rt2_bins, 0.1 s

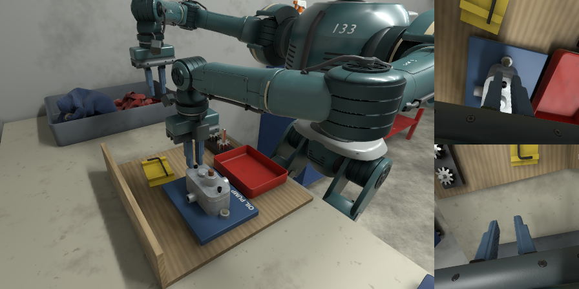R 432 -283 200, -1 0 -100, 100 1 -1, 24. L 445 -38 95, 1 0 -100, -100 -1 -1, 14. Base. Camera 667 398 432, -47 -72 -51, -84 54 1

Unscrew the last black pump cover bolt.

0 128 128 128 128 128 128 200 128 135 128 128 128 128 224 128 128 128
